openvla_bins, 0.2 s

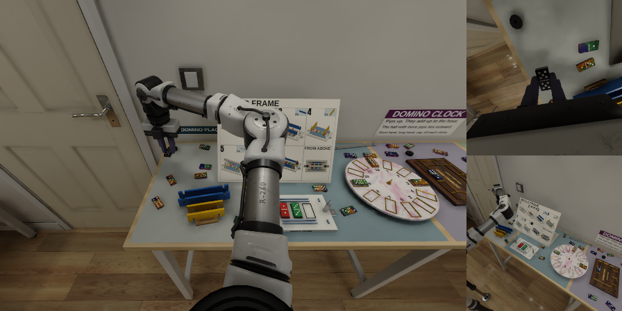R -238 -23 681, -1 74 67, 99 8 -8, 23. Base. Head 6 41. Camera 1386, 0 -75 -66

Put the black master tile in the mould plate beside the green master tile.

161 138 114 130 126 126 0 128 128 128 128 128
